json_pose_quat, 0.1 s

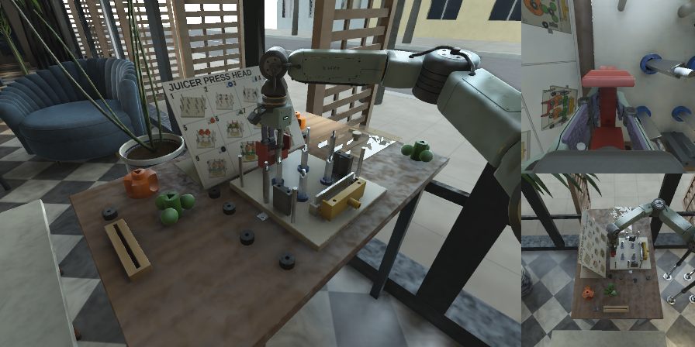R 786 -53 66, 0 0 -100, -100 0 0, 23. Base. Camera 313 407 422, 64 -55 -54, -66 -75 -1
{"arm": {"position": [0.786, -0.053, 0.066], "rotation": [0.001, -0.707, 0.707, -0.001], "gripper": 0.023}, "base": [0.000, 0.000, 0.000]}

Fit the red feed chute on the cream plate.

{"arm": {"position": [0.786, -0.053, 0.055], "gripper": 0.013}}
